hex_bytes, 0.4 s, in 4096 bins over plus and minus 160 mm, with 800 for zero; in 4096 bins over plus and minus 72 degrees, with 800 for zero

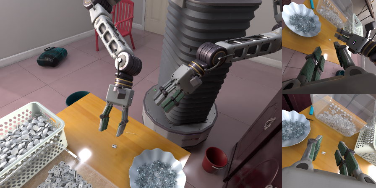R -88 447 332, -23 74 -64, -96 -5 28, 50. L 92 389 406, -67 67 -33, -71 -71 1, 40. Camera 1119, 2 65 76, 100 -3 0

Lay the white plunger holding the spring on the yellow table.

done
